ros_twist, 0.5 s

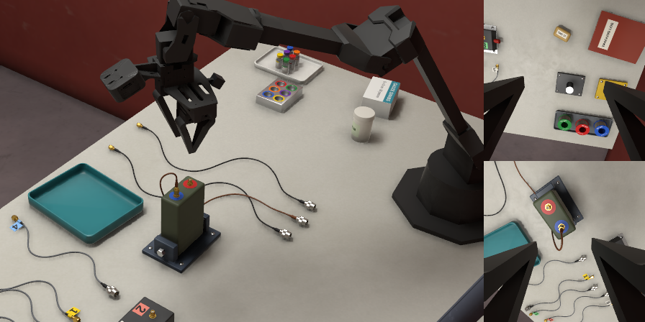R 414 -111 1045, -2 0 -100, -83 56 2, 45. L 397 470 1119, -3 -7 -100, 1 100 -7, 66. Camera -73 715 1734, 34 -72 -60, -88 -47 6

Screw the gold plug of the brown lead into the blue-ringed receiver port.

finished: true
